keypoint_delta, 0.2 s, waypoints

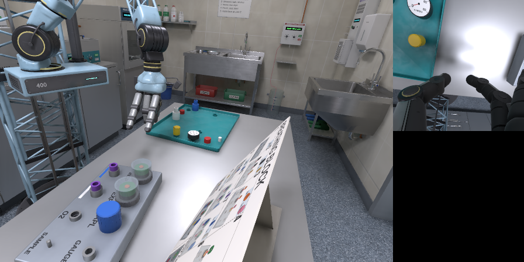R -145 327 754, -1 100 -9, -16 -9 -98, 31, tips 0 -28 175, 30 123 158, 0 26 178, -30 124 157. Base. Camera 439, 3 43 90, 100 -6 0

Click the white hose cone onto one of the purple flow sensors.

R515500562501500506500500497t500501500i500501499m500499500r500500500 B500500500
